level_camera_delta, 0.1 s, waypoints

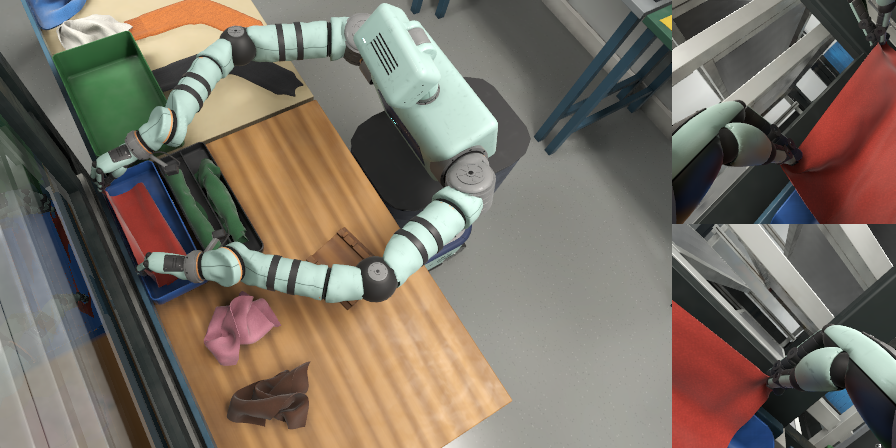R -430 1042 536, -47 84 -27, -73 -54 -41, 0, tips 15 38 105, 19 44 106, 5 36 104. L -312 1059 353, -61 79 3, 79 61 6, 0, tips 12 -40 104, 18 -39 104, 3 -41 107. Base. Camera 1938, 8 91 40, 100 -8 0

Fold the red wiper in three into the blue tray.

R508514506501500499500t501524489i496481491m499495497 L504509502500500499500t504478490i497514493m501511494 B500499500
